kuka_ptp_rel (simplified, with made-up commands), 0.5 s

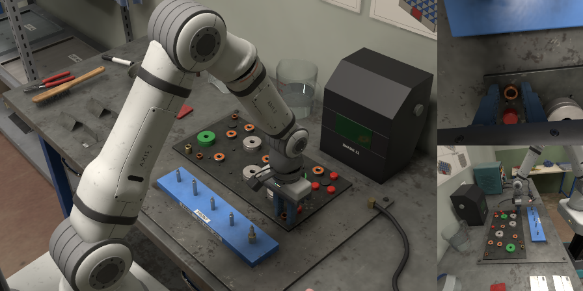R joints 9 30 120 0 29 -3, 503 -71 930, 0 0 -100, 11 99 0, 28. Torso joints 559. Base. Camera -208 -612 1823, 55 57 -61, 69 -72 -5

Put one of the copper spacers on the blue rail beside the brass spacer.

PTP_REL {A1 0.05, A2 -0.22, A3 -0.05, A4 0.19, A5 0.31, A6 -0.21}
GRIP(0.0)
